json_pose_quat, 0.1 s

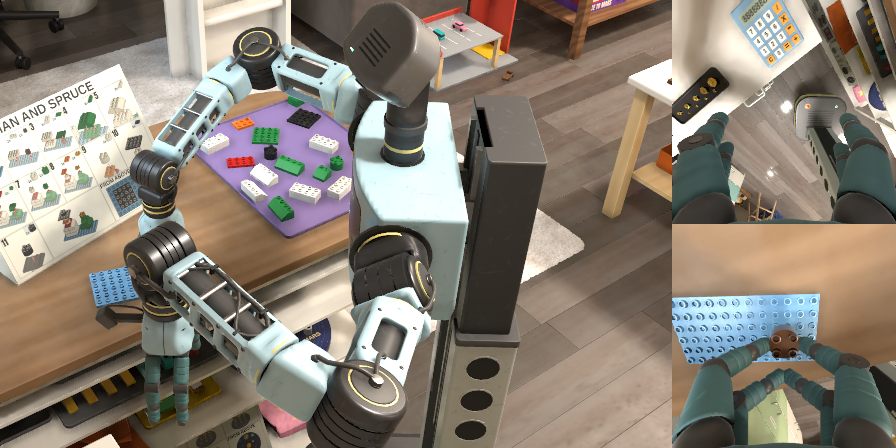R 475 -169 52, -1 0 -100, -94 -33 1, 24, tips 19 -20 129, 19 21 131, -19 5 125, -19 -5 125. L 369 325 286, 0 0 -100, 0 -100 0, 112, tips 19 66 131, 19 -66 131, -19 -66 131, -19 66 131. Base. Camera 178 1147 1231, -2 -78 -63, -100 0 3
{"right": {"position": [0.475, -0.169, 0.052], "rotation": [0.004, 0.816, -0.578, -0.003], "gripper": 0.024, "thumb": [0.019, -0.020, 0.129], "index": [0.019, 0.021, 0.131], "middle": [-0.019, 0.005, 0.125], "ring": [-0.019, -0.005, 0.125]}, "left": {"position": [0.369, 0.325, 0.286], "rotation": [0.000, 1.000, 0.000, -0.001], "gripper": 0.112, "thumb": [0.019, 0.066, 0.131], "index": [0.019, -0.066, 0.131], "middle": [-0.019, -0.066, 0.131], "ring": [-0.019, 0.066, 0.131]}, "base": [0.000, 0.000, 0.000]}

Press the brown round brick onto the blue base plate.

{"right": {"position": [0.478, -0.164, 0.047], "rotation": [-0.001, 0.819, -0.574, -0.001], "gripper": 0.010, "thumb": [0.019, 0.009, 0.116], "index": [0.019, -0.022, 0.104], "middle": [-0.019, -0.020, 0.108], "ring": [-0.019, 0.020, 0.108]}, "left": {"position": [0.369, 0.324, 0.286]}}
